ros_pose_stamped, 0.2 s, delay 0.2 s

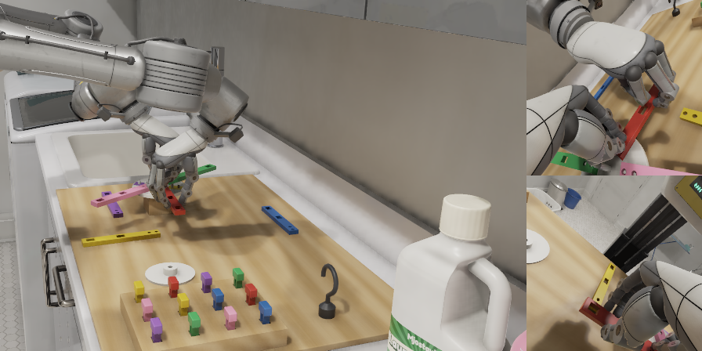R 535 -105 84, -1 8 -100, -100 6 2, 17, tips 15 31 135, 26 64 135, 8 64 135, -11 47 60. L 543 -9 96, 2 1 -100, -87 50 -1, 0, tips 18 -45 134, 25 -54 135, 7 -52 134, -11 -46 62. Base. Camera 146 -1330 541, 42 86 -30, 90 -42 4
right_pose: {position: {x: 0.5352, y: -0.1050, z: 0.0843}, orientation: {x: -0.687, y: 0.726, z: 0.034, w: 0.024}}
right_gripper: {position: 0.0171}
right_thumb: {thumb_x: 0.0153, thumb_y: 0.0309, thumb_z: 0.1346}
right_index: {index_x: 0.0259, index_y: 0.0644, index_z: 0.1352}
right_middle: {middle_x: 0.0075, middle_y: 0.0642, middle_z: 0.1353}
right_ring: {ring_x: -0.0110, ring_y: 0.0468, ring_z: 0.0604}
left_pose: {position: {x: 0.5428, y: -0.0088, z: 0.0961}, orientation: {x: -0.499, y: 0.866, z: 0.000, w: 0.012}}
left_gripper: {position: 0.0000}
left_thumb: {thumb_x: 0.0177, thumb_y: -0.0454, thumb_z: 0.1335}
left_index: {index_x: 0.0251, index_y: -0.0544, index_z: 0.1353}
left_middle: {middle_x: 0.0067, middle_y: -0.0520, middle_z: 0.1337}
left_ring: {ring_x: -0.0111, ring_y: -0.0457, ring_z: 0.0617}
base: {forward: 0.0000, left: 0.0000, turn_left: 0.000}

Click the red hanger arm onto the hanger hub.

right_pose: {position: {x: 0.5341, y: -0.1046, z: 0.0840}, orientation: {x: -0.684, y: 0.728, z: 0.035, w: 0.026}}
right_gripper: {position: 0.0022}
right_thumb: {thumb_x: 0.0144, thumb_y: 0.0465, thumb_z: 0.1304}
right_index: {index_x: 0.0251, index_y: 0.0590, index_z: 0.1338}
right_middle: {middle_x: 0.0066, middle_y: 0.0548, middle_z: 0.1315}
right_ring: {ring_x: -0.0110, ring_y: 0.0469, ring_z: 0.0604}
left_pose: {position: {x: 0.5428, y: -0.0087, z: 0.0831}, orientation: {x: -0.496, y: 0.868, z: -0.003, w: 0.015}}
left_thumb: {thumb_x: 0.0185, thumb_y: -0.0568, thumb_z: 0.1286}
left_index: {index_x: 0.0232, index_y: -0.0473, index_z: 0.1324}
left_middle: {middle_x: 0.0065, middle_y: -0.0482, middle_z: 0.1314}
left_ring: {ring_x: -0.0111, ring_y: -0.0464, ring_z: 0.0599}
base: {forward: 0.0001, left: 0.0000, turn_left: 0.000}
